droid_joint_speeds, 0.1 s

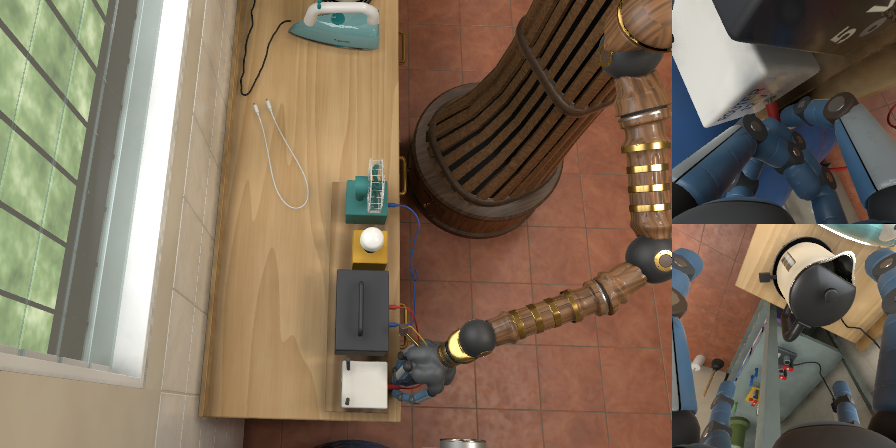R joints -18 104 73 139 -109 -93 -81, 333 -509 346, 5 0 -100, 75 -66 4, 195, tips 0 -110 179, 109 0 179, 0 109 179, -109 0 179. L joints 81 71 -97 83 60 -42 83, 782 675 40, 64 8 -76, -21 -94 -27, 5, tips 0 8 170, -26 0 110, 1 -16 180, 16 0 142. Torso joints 331. Base. Camera 961 670 1560, -13 -28 -95, -92 39 1

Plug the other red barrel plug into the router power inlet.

[0.00, 0.00, 0.00, 0.00, 0.00, 0.00, 0.00, 0.00, 0.000, 0.000, 0.000, 0.000, 0.000, 0.000, 0.000, 0.000, 0.000, 0.000, 0.000, 0.000, 0.00, 0.00, 0.00, 0.00, 0.00, 0.00, 0.00, 0.99, 0.000, 0.000, 0.000, 0.000, 0.000, 0.000, 0.000, 0.000, 0.000, 0.000, 0.000, 0.000, 0.000, 0.000, 0.000, 0.00]
